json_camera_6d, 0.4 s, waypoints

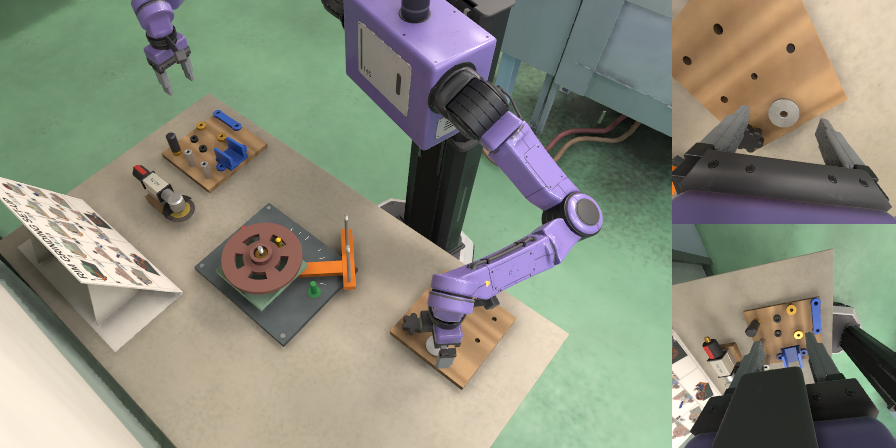R -402 -363 1416, 4 57 82, 67 -63 40, 59. L 213 239 1147, 4 56 83, 6 83 -56, 94. Base. Camera 1965, -4 -57 -82
{"right": {"position": [-0.402, -0.363, 1.416], "rotation": [-0.744, -0.530, 0.407, 0.667, -0.628, 0.400], "gripper": 0.059}, "left": {"position": [0.213, 0.239, 1.147], "rotation": [0.997, -0.071, -0.003, 0.057, 0.825, -0.562], "gripper": 0.094}, "base": [0.000, 0.000, 0.000]}

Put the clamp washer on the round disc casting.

{"right": {"position": [-0.402, -0.363, 1.416], "rotation": [-0.744, -0.531, 0.407, 0.667, -0.628, 0.400], "gripper": 0.059}, "left": {"position": [0.214, 0.248, 1.162], "rotation": [0.997, -0.071, -0.003, 0.057, 0.825, -0.562], "gripper": 0.068}, "base": [0.000, 0.000, 0.000]}
